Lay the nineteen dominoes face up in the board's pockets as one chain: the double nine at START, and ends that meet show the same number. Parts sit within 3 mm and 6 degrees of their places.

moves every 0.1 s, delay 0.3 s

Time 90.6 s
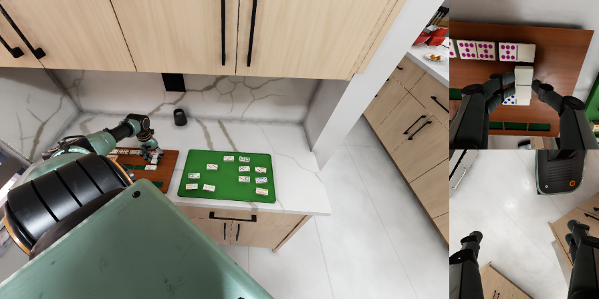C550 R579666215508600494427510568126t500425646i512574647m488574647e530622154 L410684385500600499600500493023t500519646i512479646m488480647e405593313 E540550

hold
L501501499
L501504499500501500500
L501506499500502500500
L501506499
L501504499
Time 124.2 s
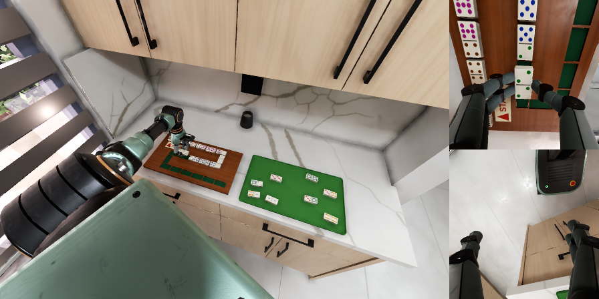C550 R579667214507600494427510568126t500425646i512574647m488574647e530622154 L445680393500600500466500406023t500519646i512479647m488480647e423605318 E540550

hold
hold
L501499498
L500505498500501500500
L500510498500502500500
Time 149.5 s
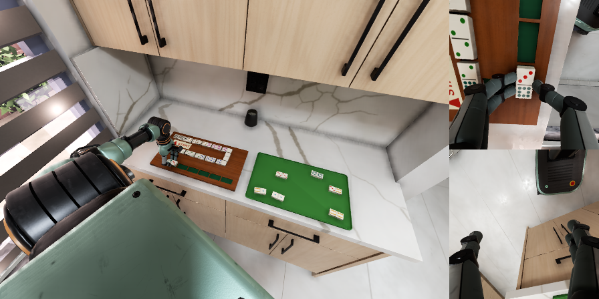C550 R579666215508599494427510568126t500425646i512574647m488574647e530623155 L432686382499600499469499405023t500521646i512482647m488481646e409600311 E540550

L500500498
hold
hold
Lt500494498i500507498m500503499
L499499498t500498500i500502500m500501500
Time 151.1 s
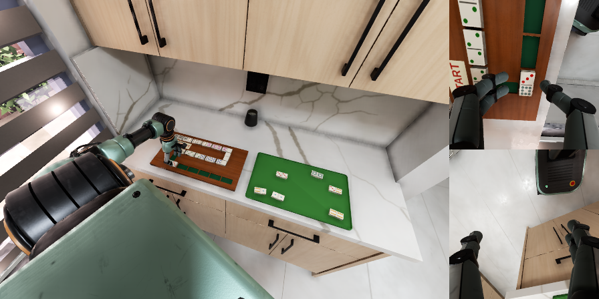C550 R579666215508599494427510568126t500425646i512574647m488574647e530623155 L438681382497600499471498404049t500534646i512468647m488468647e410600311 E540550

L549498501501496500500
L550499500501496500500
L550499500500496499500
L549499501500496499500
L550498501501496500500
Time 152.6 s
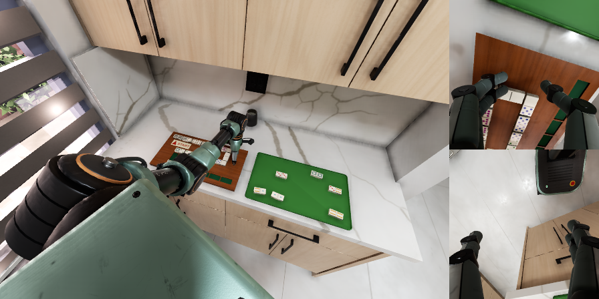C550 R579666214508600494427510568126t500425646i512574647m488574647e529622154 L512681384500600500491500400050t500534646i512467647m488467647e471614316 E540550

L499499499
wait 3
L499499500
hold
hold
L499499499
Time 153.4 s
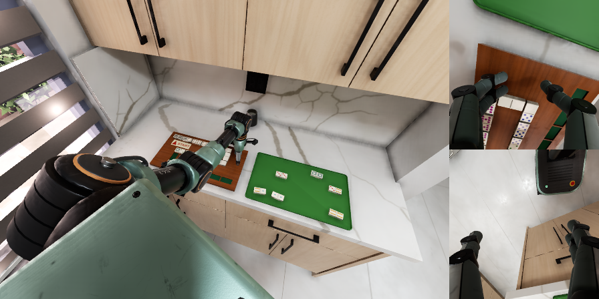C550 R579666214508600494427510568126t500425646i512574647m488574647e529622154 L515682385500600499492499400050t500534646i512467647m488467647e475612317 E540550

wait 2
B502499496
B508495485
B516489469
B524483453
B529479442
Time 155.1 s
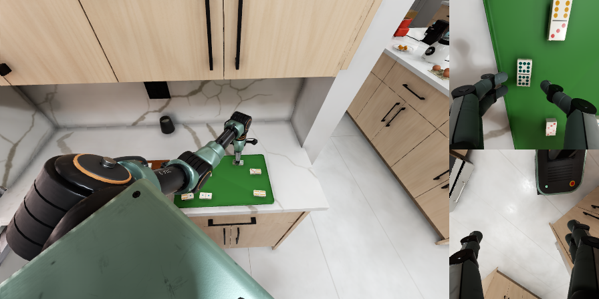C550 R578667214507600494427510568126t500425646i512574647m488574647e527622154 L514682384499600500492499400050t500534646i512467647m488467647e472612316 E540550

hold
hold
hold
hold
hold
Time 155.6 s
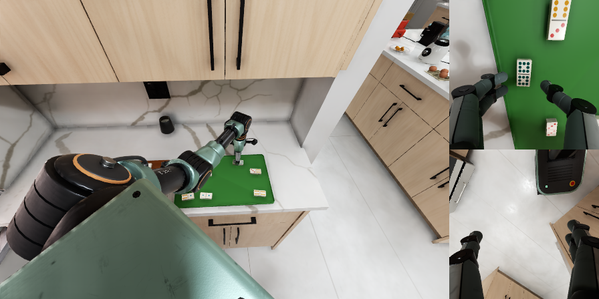C550 R579666215508599494427510568126t500425646i512574647m488574647e530622154 L515682385500600499492499400050t500534646i512467647m488467647e476612317 E540550

hold
L499506499t500498500i500502500m500502500
L500513499t500494500i500505500m500505500
L501515499i500505500
L501514499t500494500i500505500m500505500
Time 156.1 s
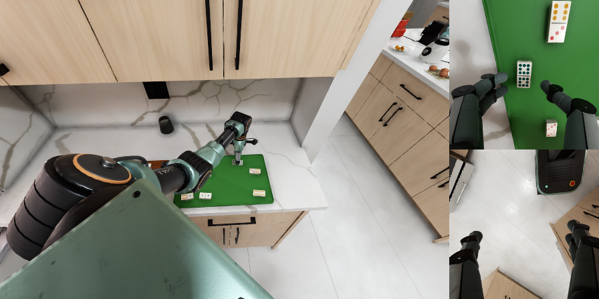C550 R579666214508600494427510568126t500425646i512574647m488574647e529622154 L515682385500600500492500400050t500534646i512467647m488467647e475612317 E540550

L500510498t500494499i500505500m500505500
L499505498t500494499i500505500m500505500
L499501499t500494500i500505500m500505500
Lt500495500i500505500m500505500
L500499499t500495500i500505500m500505500
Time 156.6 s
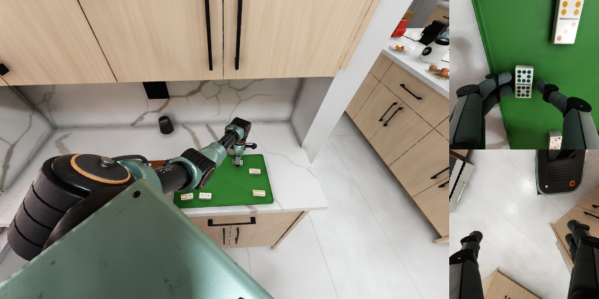C550 R579666214508600494427510568126t500425646i512574647m488574647e529622154 L515690384500600499492499400035t500526646i512474647m488474647e477610318 E540550

L500498499t500495500i500505500m500505500
L500491499t500499500i500501500m500501500
L499484499t500496499i500503499m500502499
L498480499500498500500t500493497i500505498m500505498
L498480498500494500500t500492497i500506498
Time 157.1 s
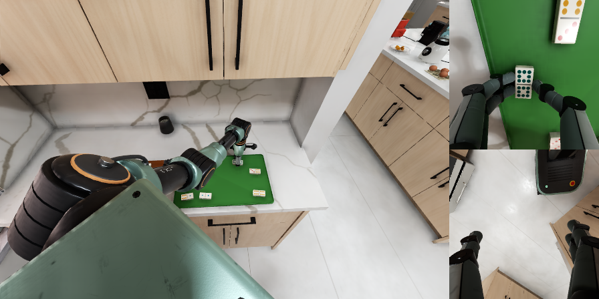C550 R579666214508600494427510568126t500425646i512574647m488574647e529622154 L515690385500600499492499400024t500520646i512479647m488479647e477610318 E540550

L498484499500490500500t500491497i500507498m500506498
L497491499500486500500
L496495499500480500500
L495497499500476500500
L494498499500473500500
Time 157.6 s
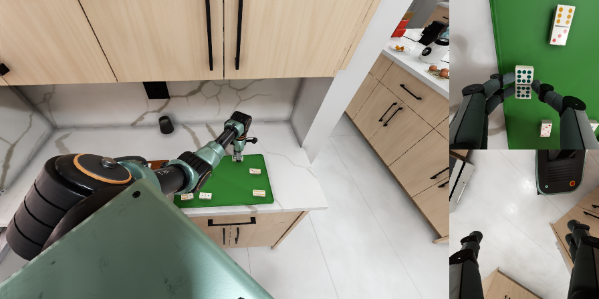C550 R579666215508600494427510568126t500425646i512574647m488574647e529622154 L515681385500600500503500400023t500519645i512480647m488480646e475612317 E540550

L494498499500473500500
L495498499500476500500
L496499499500480500500
L497499499500485500500
L498499499500491500500
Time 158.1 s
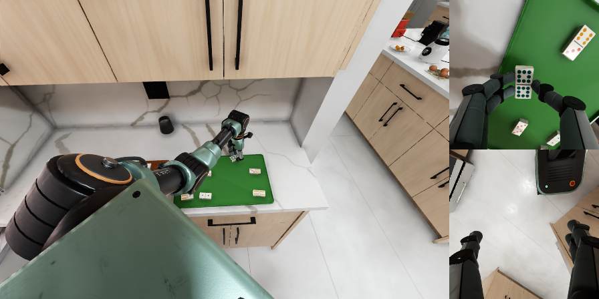C550 R579666214508600494427510568126t500425646i512574647m488574647e529622154 L512680385500600500548500412023t500519645i512480647m488480646e472613317 E540550

L498499499500496500500
L499499499
hold
hold
hold
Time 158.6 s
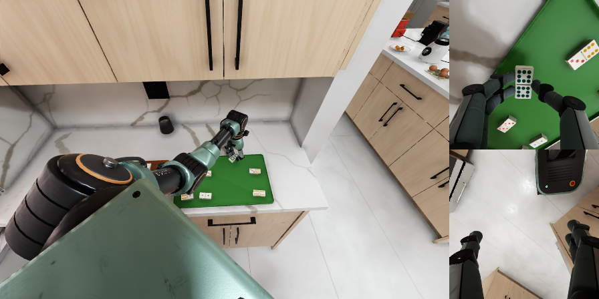C550 R579666214508600494427510568126t500425646i512574647m488574647e529622154 L511680385500600499564500424023t500519645i512480647m488480646e471614316 E540550

hold
L500498498
hold
L500499499
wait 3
B500501505
B500503514
B499506525
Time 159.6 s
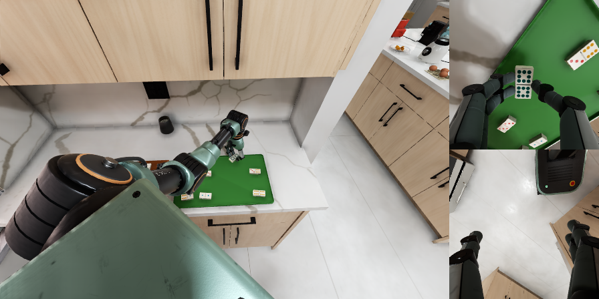C550 R579666214508600494427510568126t500425646i512574647m488574647e529622154 L511680385500600499564500423023t500519645i512480647m488480646e471613316 E540550

B499509534
B499511543
B499513552
B498515559
B498516566
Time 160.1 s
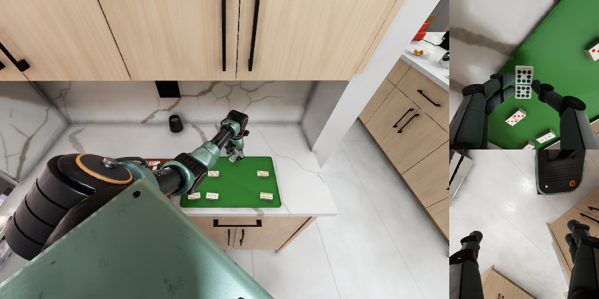C550 R579667215507600494427510568126t500425646i512574647m488574647e528622155 L511680385500600500564500423023t500519645i512480647m488480646e470614317 E540550

B498517570
B497518575
B497518576
B497519580
B498520579
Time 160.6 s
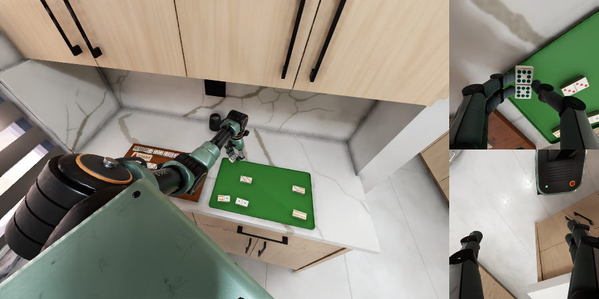C550 R579666214508600494427510568126t500425646i512574647m488574647e529622154 L511680384500600499564500423023t500519645i512480647m488480646e471614316 E540550

B498519577
B497518575
B497517571
B498516564
B498514558
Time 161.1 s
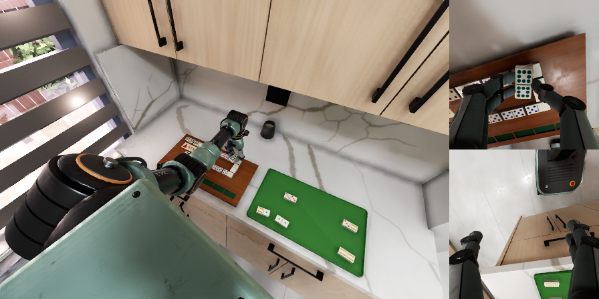C550 R579666214508599494427510568126t500425646i512574647m488574647e529622154 L511680384500600499564499423023t500519645i512480647m488480646e471614316 E540550

B499512551
B499511543
B499508534
B499506524
B500503513
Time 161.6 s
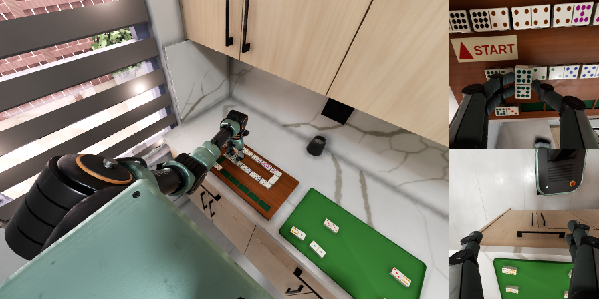C550 R579666214508599494427510568126t500425646i512574647m488574647e530622154 L512680384500600499564499423023t500519645i512480647m488480646e471614316 E540550

hold
hold
hold
hold
hold
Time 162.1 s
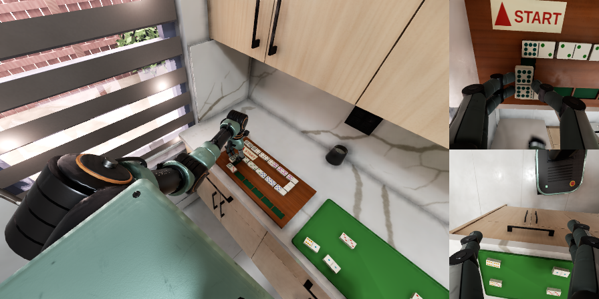C550 R579666214508599493427510568126t500425646i512574647m488574647e530622154 L512680384500600499564499423023t500519645i512480647m488480646e472613316 E540550

hold
L502505499
L505510498
L505512498
L502510499
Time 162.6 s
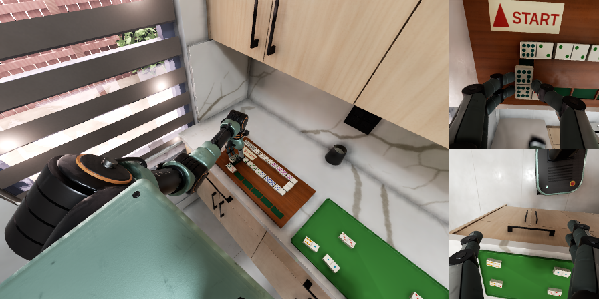C550 R579666214508600494427510568126t500425646i512574647m488574647e529622154 L511680384500600499564500423023t500519645i512480647m488480646e471613316 E540550

L500505499
hold
hold
hold
L499500499
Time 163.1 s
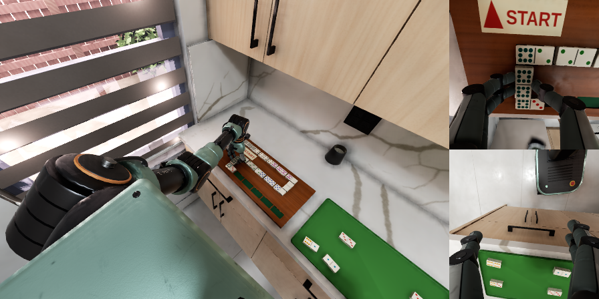C550 R579666214508600494427510568126t500425646i512574647m488574647e529622154 L513686384500600499564500423023t500519645i512480647m488480646e474612317 E540550

L499502499
L499503499
L499502499
hold
hold
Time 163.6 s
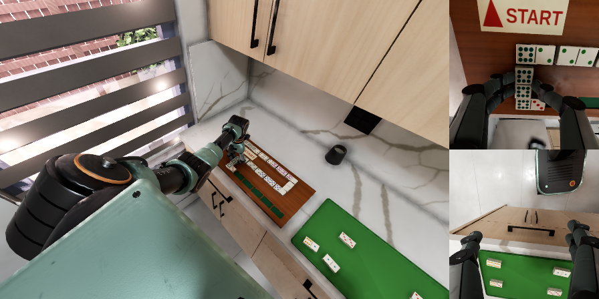C550 R579666215508600494427510568126t500425646i512574647m488574647e529622154 L513686384500600499564500423023t500519645i512480647m488480646e474612317 E540550

hold
hold
L499500499
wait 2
Lt500496498i500503499m500503499
L499499498t500501500i500501500m500501500
Lt500502500i500498500m500498500
L500498499t500502500i500497500m500497500
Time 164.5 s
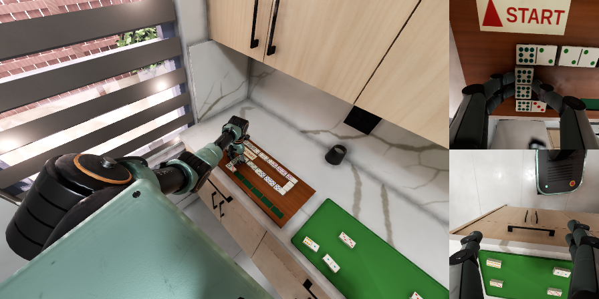C550 R579666215508600494427510568126t500425646i512574647m488574647e529622154 L513687385500600500564500423023t500519645i512480647m488480646e474612317 E540550

L500491499t500503500i500495500m500496500
L500484499500501500500t500508500i500491500m500492500
L502485497500503500500t500512500i500490500m500490500
L506489494500506500500
L512492489500512500500
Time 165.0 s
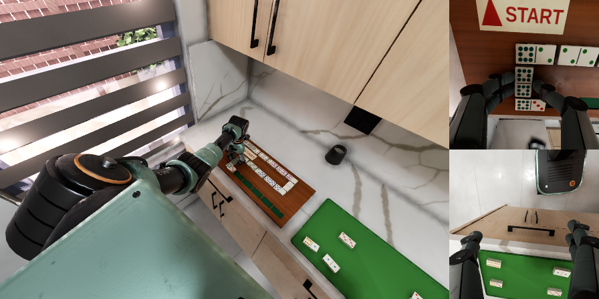C550 R579666214508600494427510568126t500425646i512574647m488574647e529622154 L513686384500600499564500423029t500522646i512477647m488477646e473613317 E540550

L518494485500517500500
L525497481500523500500
L529498477500528500500
L532498474500531500500
L534499473500533500500
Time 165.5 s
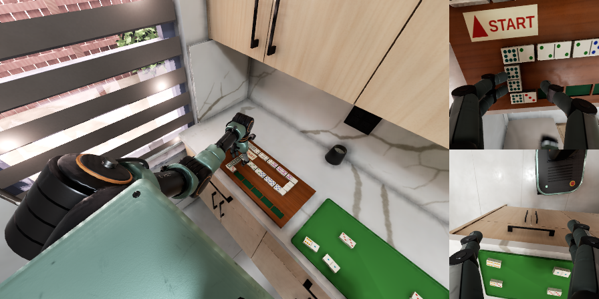C550 R579666214508600494427510568126t500425646i512574647m488574647e529622154 L518680380500600499550500413050t500534646i512467647m488467646e475615314 E540550

L535500473500533499500
L534501474500533499500
L530502476500530500500
L524502480500524500500
L517502485500517500500
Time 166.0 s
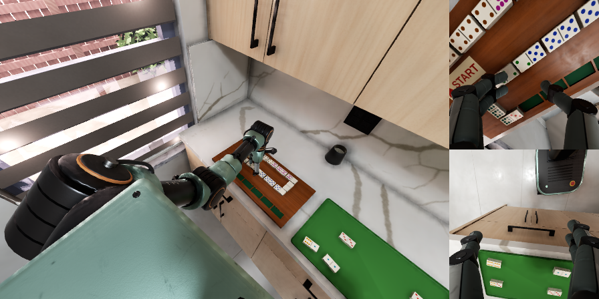C550 R579666215508600494427510568126t500425646i512574647m488574647e529622154 L536680367500600500494500400050t500534646i512467647m488467646e486616305 E540550

L510502491500511500500
L504501496
hold
hold
hold
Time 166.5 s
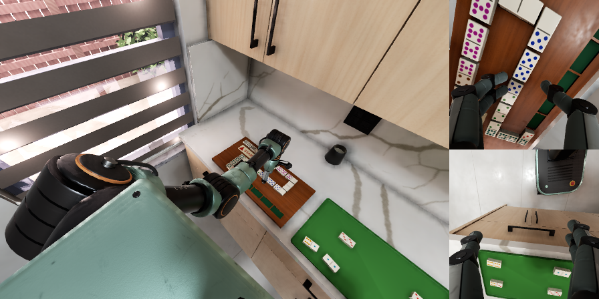C550 R579666215508600494427510568126t500425646i512574647m488574647e529622155 L548682358499600500454499411050t500534646i512467647m488467646e493615300 E540550

hold
hold
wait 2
B500497496
B498490485
L500498499 B496481469
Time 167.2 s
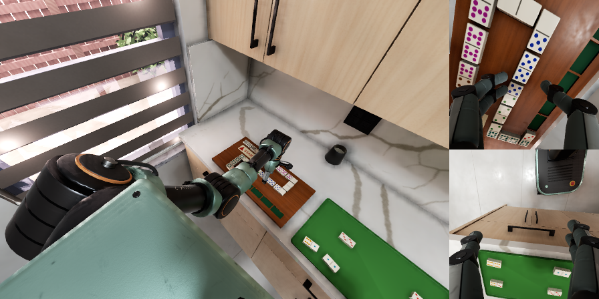C550 R579666215508600494427510568126t500425646i512574647m488574647e529622154 L548682358500600499454499411050t500534646i512467647m488467646e494615300 E540550

B493471454
B492464443
B490459436
B490458432
B490460435
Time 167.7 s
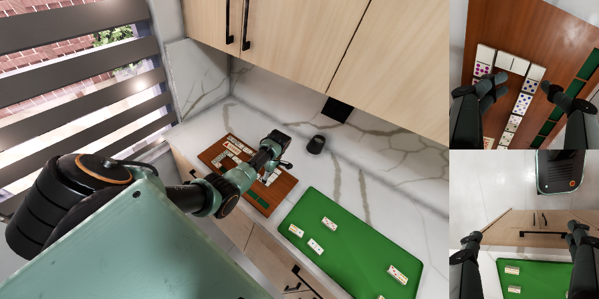C550 R580666213508599493428510568126t500425646i512574647m488574647e531622154 L549682357500600499454499411050t500534646i512467647m488467646e492615300 E540550

B491463439
B492470451
B495478464
L497500502500500499500 B497487479
hold
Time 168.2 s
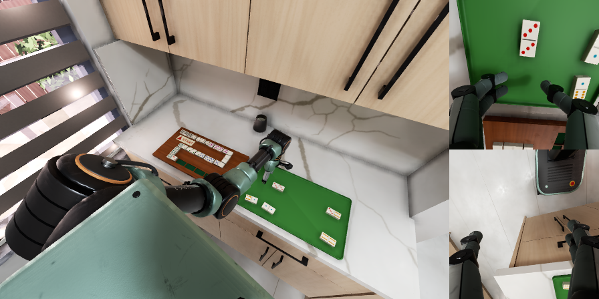C550 R578667215507600494427509568126t500425646i512574647m488574647e528622157 L547682358499600500454499411050t500534646i512467647m488467646e490615302 E540550

hold
hold
hold
hold
hold
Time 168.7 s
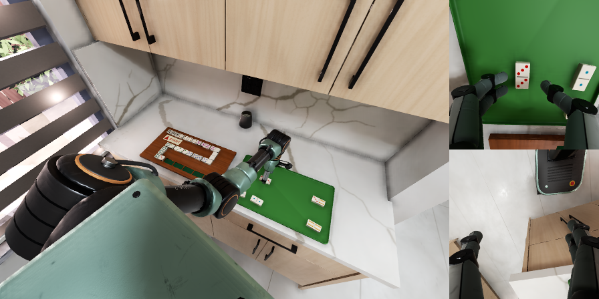C550 R579666215508600494427510568126t500425646i512574647m488574647e529623155 L548682358500600500454500411050t500534646i512467647m488467646e494615300 E540550

hold
hold
hold
hold
L500506501t500495500i500505500m500505500
